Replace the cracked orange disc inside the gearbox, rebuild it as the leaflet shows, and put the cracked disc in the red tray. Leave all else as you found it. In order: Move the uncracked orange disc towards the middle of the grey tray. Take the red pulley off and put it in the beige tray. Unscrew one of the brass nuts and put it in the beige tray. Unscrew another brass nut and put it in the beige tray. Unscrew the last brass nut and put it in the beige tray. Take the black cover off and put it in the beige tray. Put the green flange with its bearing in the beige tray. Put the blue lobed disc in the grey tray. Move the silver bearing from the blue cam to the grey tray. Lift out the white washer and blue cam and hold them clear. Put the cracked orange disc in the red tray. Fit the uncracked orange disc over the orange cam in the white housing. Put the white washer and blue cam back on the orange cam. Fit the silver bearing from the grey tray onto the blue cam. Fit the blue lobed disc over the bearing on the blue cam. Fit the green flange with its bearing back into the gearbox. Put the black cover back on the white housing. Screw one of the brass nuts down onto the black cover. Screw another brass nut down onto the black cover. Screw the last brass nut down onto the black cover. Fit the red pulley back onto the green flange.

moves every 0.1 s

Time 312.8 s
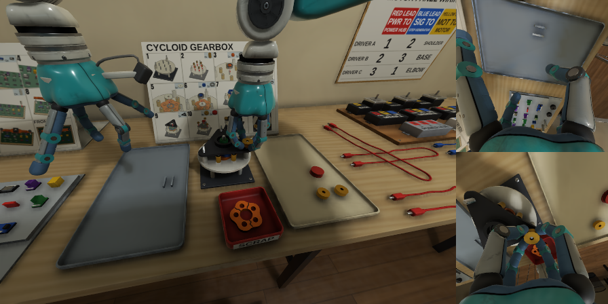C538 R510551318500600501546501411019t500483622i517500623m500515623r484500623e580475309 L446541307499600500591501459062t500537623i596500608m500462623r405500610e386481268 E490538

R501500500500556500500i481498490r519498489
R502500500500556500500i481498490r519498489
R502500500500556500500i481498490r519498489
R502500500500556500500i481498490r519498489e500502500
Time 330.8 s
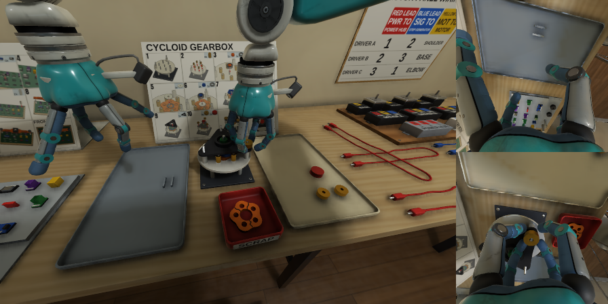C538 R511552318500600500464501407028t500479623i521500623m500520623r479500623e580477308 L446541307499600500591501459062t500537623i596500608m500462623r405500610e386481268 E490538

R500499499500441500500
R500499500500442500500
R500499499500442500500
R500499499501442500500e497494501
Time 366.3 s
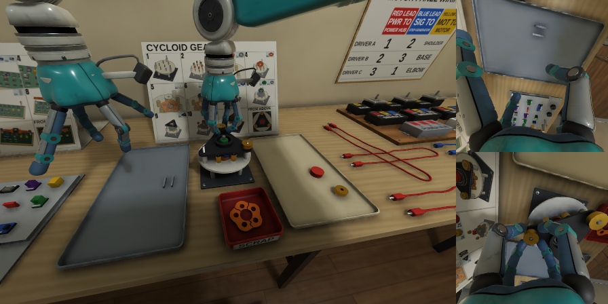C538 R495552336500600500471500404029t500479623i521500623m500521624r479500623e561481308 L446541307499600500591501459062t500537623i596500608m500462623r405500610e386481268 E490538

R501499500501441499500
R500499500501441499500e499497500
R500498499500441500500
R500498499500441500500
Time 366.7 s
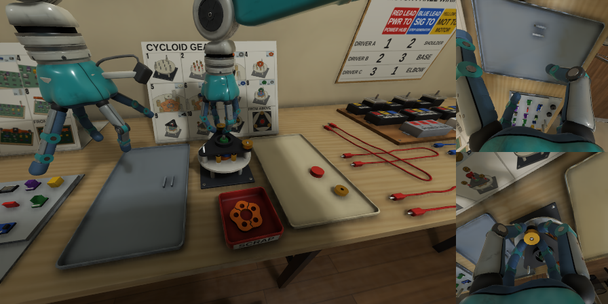C538 R495551336500600501547501412029t500479623i521500623m500521624r479500623e561480308 L446541307499600500591501459062t500537623i596500608m500462623r405500610e386481268 E490538

R500499499500446500500
R500499499500465500500
hold
hold
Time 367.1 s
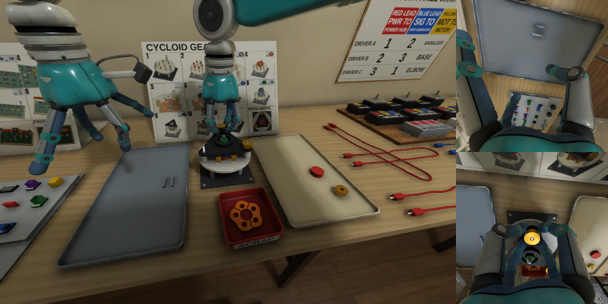C538 R495552336500600500585500447029t500479623i521500623m500521624r479500623e561481308 L446540307499600500591501459062t500537623i596500608m500462623r405500610e386481268 E490538

hold
R501498499501502500500t500506500i495500500m500494500r505500500
R500498499501506500500e498496501
R500499499500523500500t500506500i495500500m500494500r505500500
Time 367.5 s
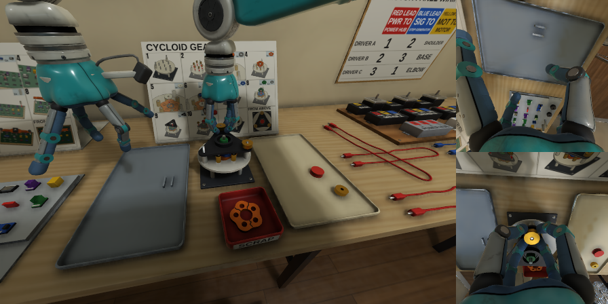C538 R495551336500600501580501440022t500482624i519500624m500518624r482500623e561480308 L446540307499600500591501459062t500537623i596500608m500462623r405500610e386481268 E490538

R500499499499542500500t500500499i499500500m500496499r505500500
R501499499499551500500t500505497i494500497m500493496r505500497
R501499499500554500500t500511494i486500493m500486492r512500493
R501499499500555500500t500515493i482500490m500482490r517500490e501499500
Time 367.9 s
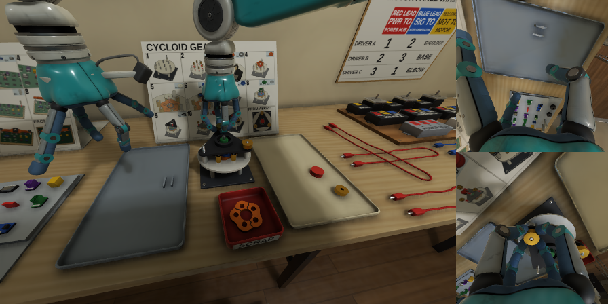C538 R495552336500600500526500404020t500482623i517500623m500516623r483500623e561481308 L446540307499600500591501459062t500537623i596500608m500462623r405500610e386481268 E490538

R500498499500555500500t500512495i487500494m500486493r514500493
R501498499500554500500i486500494m500486493r514500493
R501498499500555501500t500513494i485500493m500483492r516500492
R501498499500555500500t500514493i484500492m500482491r517500491e500500500
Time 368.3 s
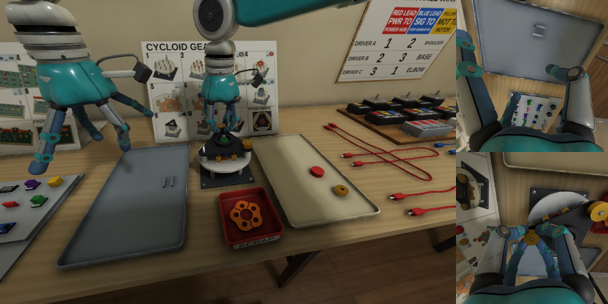C538 R495552336500600501438500421019t500483623i516500623m500516623r483500623e561481308 L446540307499600500591501459062t500537623i596500608m500462623r405500610e386481268 E490538

R501498499500555500500t500515492i482500490m500480489r519500489
R501498499500555500500
R501498499500555501500
R501498499500555501500e501501500
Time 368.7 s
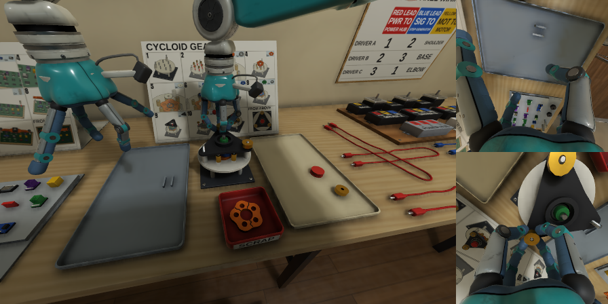C538 R495552336500600501400500492019t500484623i516500623m500516623r484500623e561482308 L446540307499600500591501459062t500537623i596500608m500462623r405500610e386481268 E490538

R501498498500555500500
R501498498499555500500
R501498498499555501500e501501500
R501498498500555501500
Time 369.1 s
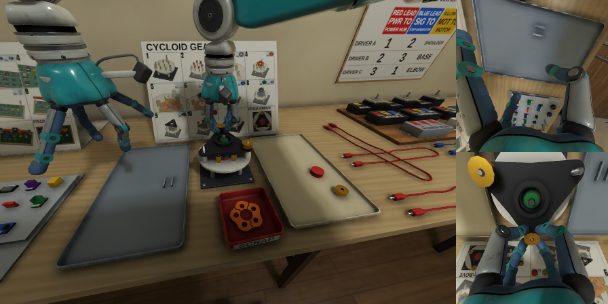C538 R495552336500600500427500568019t500484623i516500623m500516623r484500622e561482308 L446540307499600500591501459062t500537623i596500608m500462623r405500610e386481268 E490538

R500498498500554500500
R500498498500554500500e499500500
R500498498500555501500
R500498498500555501500
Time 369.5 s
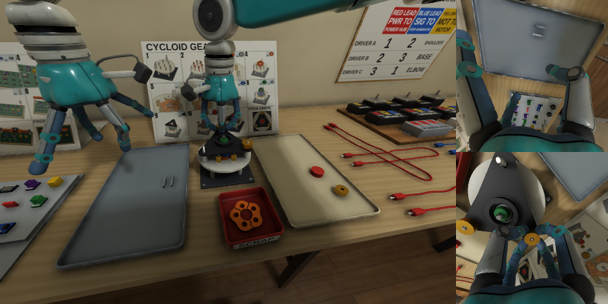C538 R495552336500600501501499600019t500484623i516500623m500516623r484500622e561483308 L446540307499600500591501459062t500537623i596500608m500462623r405500610e386481268 E490538

R500498498500554501500
R500498498500555501500
R500498498500555501500e500500500
R500498499500555500500
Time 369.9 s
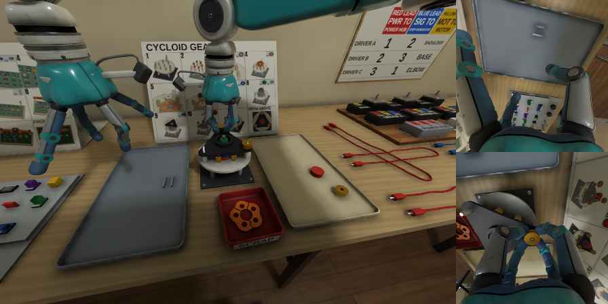C538 R495552336500600501574500567019t500484623i517500623m500516623r484500622e561484307 L446541307499600500591501459062t500537623i596500608m500462623r405500610e386481268 E490538

R500498499500555500500
R500498499500554501500
R500498499500551501500
R500498499500532500500e500499500
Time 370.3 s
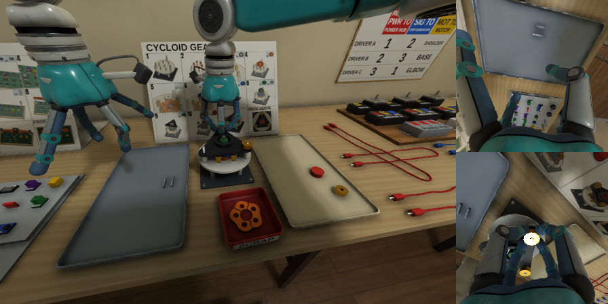C538 R495552336500600501600500504019t500483623i516500623m500516623r484500622e561486307 L446541307499600500591501459062t500537623i596500608m500462623r405500610e386481268 E490538

R500498498500512500500
hold
hold
R500498499500498500500t500511495i486500493m499485492r514500493
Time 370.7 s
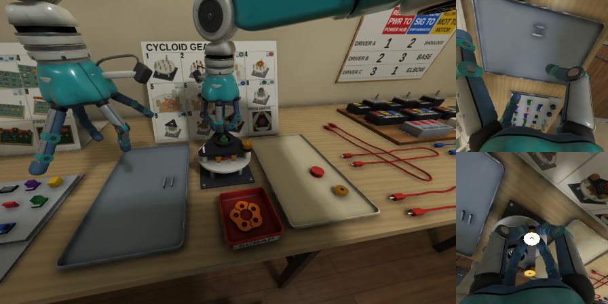C538 R495552336500600500600500494019t500483623i516500623m500516623r484500622e561485307 L446541307499600500591501459062t500537623i596500608m500462623r405500610e386481268 E490538

R500498499500493500500t500504499i495500498m500495498r505500498
R500498499500477500500t500499500i501500500m500501500r499500500
R500498499500459500500t500498500i502500500m500502500r498500500
R500498499501449500500t500497500i503500500m500503500r497500500
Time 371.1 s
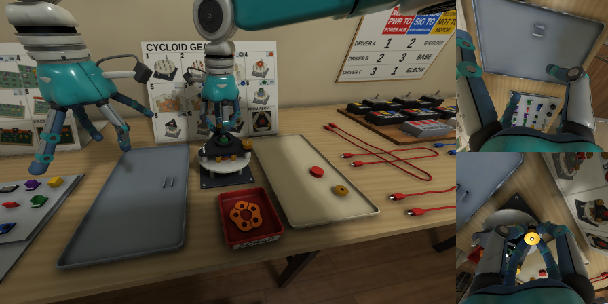C538 R495552336500600500593500537024t500481624i519500623m500518623r482500623e561485307 L446541307499600500591501459062t500537623i596500608m500462623r405500610e386481268 E490538

R500498499501446500500e500495501
R501499499500445499500t500499499
R500499499500445499500
R500499499500445500500m500502500
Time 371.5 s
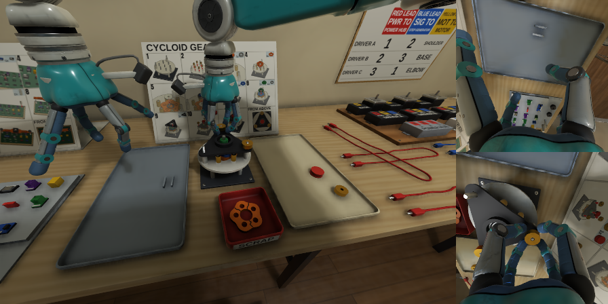C538 R495552336500600501535499594027t500479623i521500623m500520623r480500623e561484308 L446541307499600500591501459062t500537623i596500608m500462623r405500610e386481268 E490538

R500499499500446500500r499500500e499496501
R501499499500446499500
R501498500501445499500
R500498499500445500500
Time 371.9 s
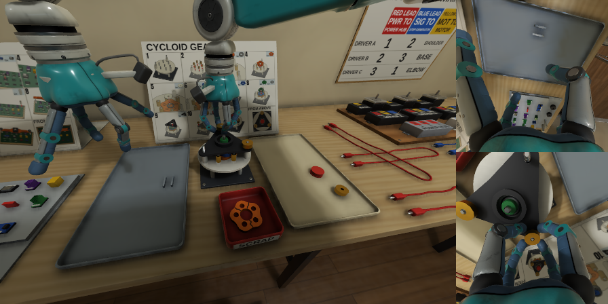C538 R495552336500600501455499589029t500479623i521500623m500521623r479500623e561482308 L446540307499600500591501459062t500537623i596500608m500462623r405500610e386481268 E490538

R500499499500445500500
R500499499500446500500e500497500
R500498499501445499500
R500498500501445499500
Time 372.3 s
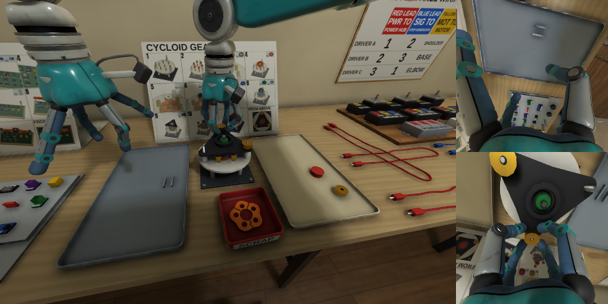C538 R495552336500600501407500538029t500479623i521500623m500521623r479500623e561482308 L446540307499600500591501459062t500537623i596500608m500462623r405500610e386481268 E490538

R500499499500445499500
R501499499500445500500e499497501
R501499499500445500500
R500498499501445500500
